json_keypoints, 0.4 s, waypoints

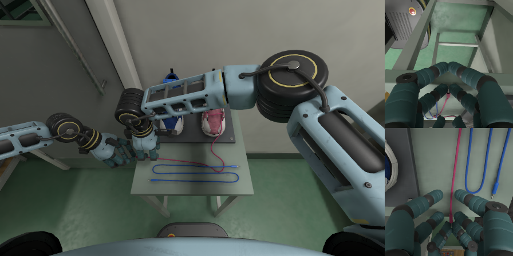R 386 140 873, 1 2 -100, -100 -1 -1, 15, tips 19 -15 131, 19 16 131, -19 15 131, -19 -15 131. L 381 233 829, 2 -44 -90, 100 5 0, 0, tips 19 5 131, 19 -8 130, -19 -8 131, -19 8 131. Base. Head 0 55. Camera 141 4 1371, 56 0 -83, 0 -100 0
{"right": {"points": [384.8, 137.8, 993.4, 403.7, 140.7, 873.6, 369.0, 140.3, 873.2], "thumb": [18.6, -15.3, 131.3], "index": [18.6, 15.5, 131.4], "middle": [-18.6, 15.1, 131.1], "ring": [-18.6, -15.2, 131.4]}, "left": {"points": [378.2, 285.2, 937.2, 390.9, 233.3, 829.3, 370.9, 232.4, 829.3], "thumb": [18.8, 5.4, 130.7], "index": [18.6, -7.7, 130.2], "middle": [-18.6, -8.5, 130.7], "ring": [-18.6, 7.7, 130.9]}, "base": [0.0, 0.0, 0.000], "head": [0.001, 0.959]}

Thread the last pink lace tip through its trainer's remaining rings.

{"right": {"points": [399.1, 43.9, 1028.8, 421.4, 64.5, 911.4, 386.6, 63.3, 909.7], "thumb": [18.5, -15.4, 131.3], "index": [18.6, 16.3, 131.7], "middle": [-18.6, 15.8, 131.6], "ring": [-18.6, -15.4, 131.6]}, "left": {"points": [388.4, 237.9, 976.9, 406.1, 180.1, 872.8, 386.1, 179.3, 871.8], "thumb": [18.8, 2.9, 129.7], "index": [18.6, -4.4, 128.7], "middle": [-18.6, -4.1, 129.1], "ring": [-18.6, 3.4, 129.3]}, "base": [0.0, 0.1, 0.000]}
